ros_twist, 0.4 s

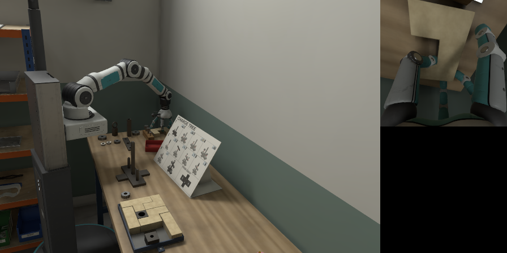R 711 221 33, 0 0 -100, 77 64 0, 48, tips 0 -31 146, 92 -30 144, 19 26 146, -19 26 146, -91 -29 145. Base. Camera -337 -1422 797, 58 74 -35, 80 -59 7

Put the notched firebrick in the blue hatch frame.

twist: {linear: {x: 0.010, y: -0.016, z: 0.066}, angular: {x: 0.00, y: 0.00, z: 0.00}}
gripper: {position: 0.033}
thumb: {thumb_x: 0.000, thumb_y: 0.000, thumb_z: 0.000}
index: {index_x: -0.003, index_y: 0.001, index_z: 0.001}
middle: {middle_x: 0.000, middle_y: 0.000, middle_z: 0.000}
ring: {ring_x: 0.003, ring_y: 0.001, ring_z: 0.001}
little: {little_x: 0.000, little_y: 0.000, little_z: 0.000}
cmd_vel: {linear: {x: 0.000, y: 0.000}, angular: {z: 0.000}}
